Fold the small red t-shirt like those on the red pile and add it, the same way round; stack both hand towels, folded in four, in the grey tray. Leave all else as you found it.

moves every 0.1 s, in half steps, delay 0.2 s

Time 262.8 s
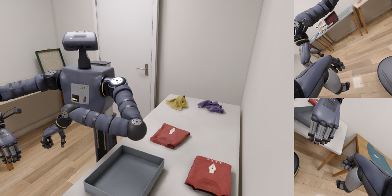C522 R357644423500600500584500445044t515518624i521576626m504577626r487577622l472578609e285602495 L394644448500600500600500490044t515482624i521424625m504424625r487423621l473421610e496607428

B500500564
B500500569
L503500501 B500500573
B500500576
R503498501 B500500579
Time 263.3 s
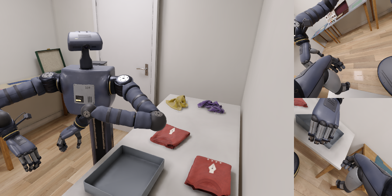C522 R386644412500600500594500467044t515518624i521576626m504577626r487577622l472578609e299602464 L416644445500600500599500515044t515482624i521424625m504424625r487423621l473421610e519607451

B500500582
B500500584
R500500500 B500500585
B500500585
B500500585
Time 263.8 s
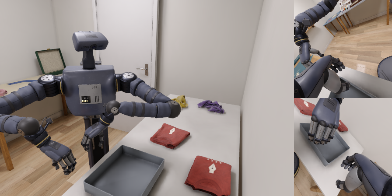C522 R425644409500600500600500497044t515518624i521576626m504577626r487577622l472578609e326602432 L443644450500600500590500544044t515482624i521424625m504424625r487423621l473421610e540607486

B500500585
B500500584
B500500582
B500500579
B500500576
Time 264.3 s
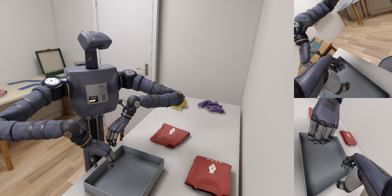C522 R463644418500600500596500528044t515518624i521576626m504577626r487577622l472578609e362602409 L468644462500600500572500570044t515482624i521424625m504424625r487423621l473421610e549607527

B500500572
B500500568
B500500563
B500500558
B500500553
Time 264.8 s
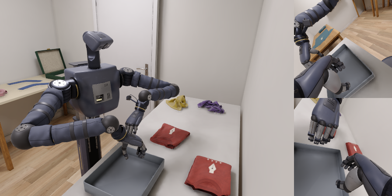C522 R492644434500600500585500553044t515518624i521576626m504577626r487577622l472578609e397602400 L485644479500600500551500586044t515482624i521424625m504424625r487423621l473421610e546607562

L499500498 B500500547
R497500499 B500500540
B500500533
B500500527
L497500499 B500500520
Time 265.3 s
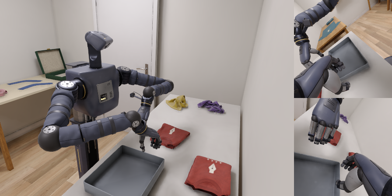C522 R507644448500600500575500566044t515518624i521576626m504577626r487577622l472578609e419602398 L494644491500600500536500593044t515482624i521424625m504424625r487423621l473421610e539607584

B500500512
R499500498 B500500505
hold
hold
hold
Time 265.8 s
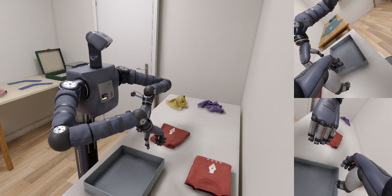C522 R511644452500600500572500569044t515518624i521576626m504577626r487577622l472578609e425602398 L495644494500600500532500595044t515482624i521424625m504424625r487423621l473421610e537607589

hold
R521504533502496499500 L514508520502502499500
R541508566503492497500 L528514539504504499500
R551512581505490496500 L533520547506504498500
R550514579505490496500 L533522547506504498500
R545518572505490496500 L529524542506506498500
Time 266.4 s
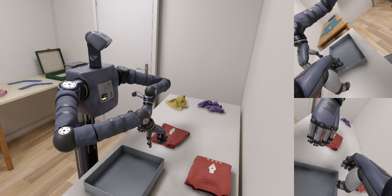C522 R516645461501600502570498572044t515518624i521576626m504577626r487577622l472578609e434605402 L499646499501600502533498594044t515482624i521424625m504424625r487423621l473421610e536606596

R541520568504490494500e557516536 L527524537506506498500
R539522566504490494500e553516537 L526526535506504498500
R540524564505490496500e549518539 L526528533506504498500
R537528563505492496500 L525530531506504498500
R536532559505494496500 L524532529506504498500
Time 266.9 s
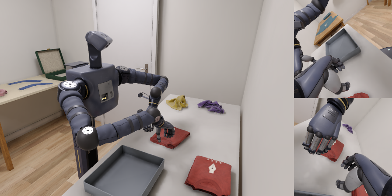C522 R528651480505600506562492578044t515518624i521576626m504577626r487577622l472578609e450610413 L507653510503600507537493592044t515482624i521424625m504424625r487423621l473421610e532606607

R533536558505494496500 L521534526507504497500
R533540556505494496500 L518538525507504497500
R531546552505494496500 L519540522506502498500
R530550550504494494500 L519542522506502498500
R527556547504494494500 L518544519505504496500
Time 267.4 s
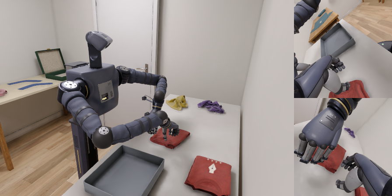C522 R538660496507599511557487581044t515518624i521576626m504577626r487577622l472578609e460617425 L513663518505599512541486590044t515482624i521424625m504424625r487423621l473421610e529607612

R523554543505496496500 L515544516503504497500
R513534527 L510528509
L501510504502500499500
hold
hold
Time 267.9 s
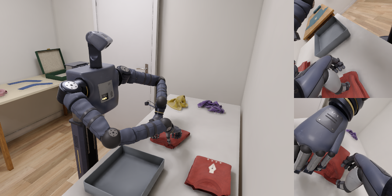C522 R544672507509599514553483583044t515518624i521576626m504577626r487577622l472578609e463624434 L517672522507599515542483589044t515482624i521424625m504424625r487423621l473421610e528609613

hold
hold
R502500499
R501500497
hold
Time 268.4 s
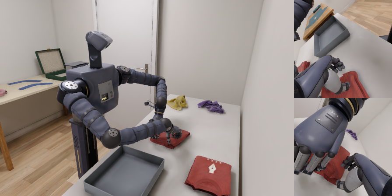C522 R544672506509599514553483583044t515518624i521576626m504577626r487577622l472578609e463624434 L517672522508598516542482589044t515482624i521424625m504424625r487423621l473421610e528609613

hold
hold
R501516497e501500502 L501516502498504501500
R502532495498498501500 L499532503498508501500
R502536495 L499536503498510501500
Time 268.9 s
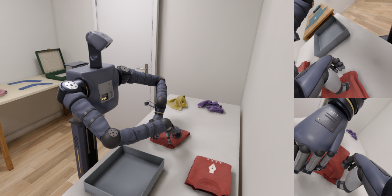C522 R544673506509599514553483583044t515518624i521576626m504577626r487577622l472578609e463624434 L517673522508599515543483589044t515482624i521424625m504424625r487423621l473421610e528609613

R503532497498500501500 L499528503498510501500
R501524497 L501522502
R499518498498500501500 L500518500
R499514498 L500516500
R500512500 L500512500
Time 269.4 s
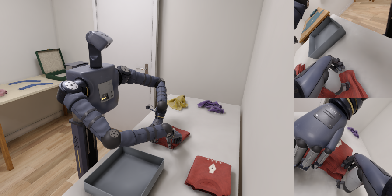C522 R544681505508599513553485583044t515518624i521576626m504577626r487577622l472578609e463627436 L516681522508599514549484586044t515482624i521424625m504424625r487423621l473421610e527612612

R500510500 L500510500
R500508500 L500506500
Rm501499500
hold
L500502500
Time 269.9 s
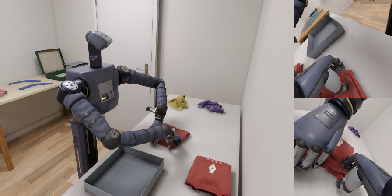C522 R544683505508599513553485583044t515518624i521576626m504577625r487577622l472578609e463627437 L517683522508599514549484586044t515483624i521424625m504424625r487423621l473421610e527613612

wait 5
Ri500500499m499499499
Lt501501500
Rt500504501i500496500m500495500r500496500l500497500 Lt500495500i500504500m500504500r500504500l500503500
R500502500502500499500t500504500i500498500m500499500r500494500l500495500 Li500502500m500501500r500506500l500506500
R500504500504500499500t501514498i500493500m500497500l500495500 L501502502502500499500t501485497i500507499m500503499
R500504500504500499500t502525493i500487497m500493498r500495500l500495500 L501502502504500499500t502475493i500512497m500506498r500504500l500505500
R500502500504500499500t503528491i499485497m500491498 L500500500504500499500t503471491i500515497m500509498r500503500
R500500500505500496500t502522492i499486497m500491498r500496500l500496500 L500500500506500498500t502478492i500512497m500508498r500504500l500504500
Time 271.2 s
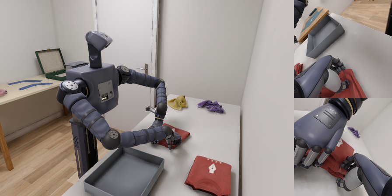C522 R544683505509598515553483583024t516531622i521569624m504572624r487570622l472573609e462628437 L517683523509599515548483586024t516469622i521432624m504428624r488429621l473427610e527613612

R500500500505500496500i500490498m500493499r500495500l500495500 L500500500505500496500t502486495i500509498m500507499r500505500l500505500
R500502500505500496500t501509497i500490498m501493499r500495500l500494500 L500500500505500496500t501491497i499509498m500506499r500506500l500506500e507494491
R502502499505500496500t501510496i500490497m501493499r500495500l500495500 L500500500507500497500t501491497i499510498m500505500r500505500
R500502500507500497500t501513495i499488497m500493499r500496500l501496500 L500502500507500497500t502488495i499512497m500505499r500504500l500504500
R499502498509500496500m500493498r500497500l501497500 L502502499509500495500t502487494i500513496m500506499r500504500l500504500
